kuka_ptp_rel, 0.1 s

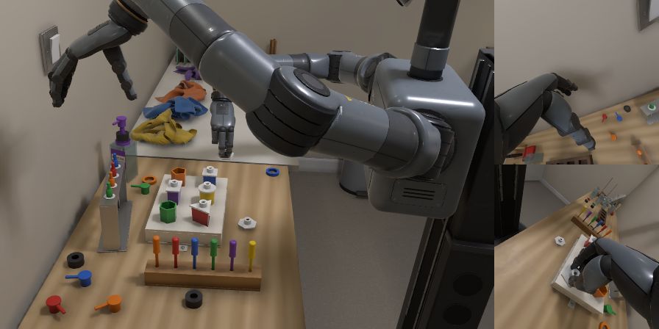R joints 29 75 -28 106 113 -80 -70, 485 -282 143, 0 -1 -100, -15 99 0, 11, tips 17 34 123, 25 62 124, 6 61 124, -13 42 57. L joints 100 67 -66 78 -104 90 -129, 639 200 462, 1 0 -100, -94 -34 -1, 96, tips 17 13 122, 29 -106 123, 6 -107 125, -18 -107 121. Torso joints 652. Base. Camera 278 961 764, 10 -88 -47, -99 -14 6

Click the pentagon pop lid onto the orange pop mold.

R: PTP_REL {A1 4.55, A2 -4.40, A3 -2.07, A4 -4.78, A5 -1.84, A6 -2.66, A7 -0.70}
R: GRIP(0.0)
